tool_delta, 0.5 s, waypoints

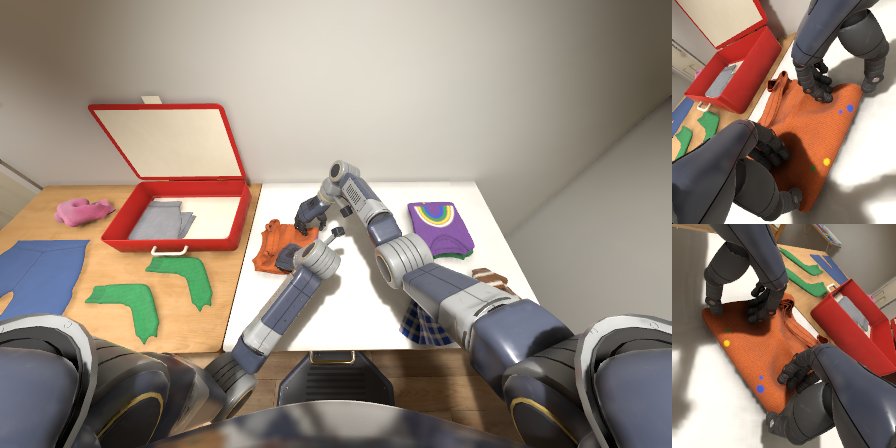R -79 642 432, 0 100 0, -95 0 -31, 38, tips 15 20 124, 21 73 125, 4 73 125, -13 73 122, -28 75 109. L -114 642 297, 0 100 0, 79 0 -61, 38, tips 15 -21 124, 21 -73 125, 4 -73 125, -12 -74 122, -28 -76 109. Base. Head 0 54. Camera 1430, 0 81 58, 100 0 0

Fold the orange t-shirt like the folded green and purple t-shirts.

R500499510500500500499t500499500i501501500m500500501r500501500l500500500 L500500510500500500501t500500500i501500501m500500500r500500500l500500500 E501500
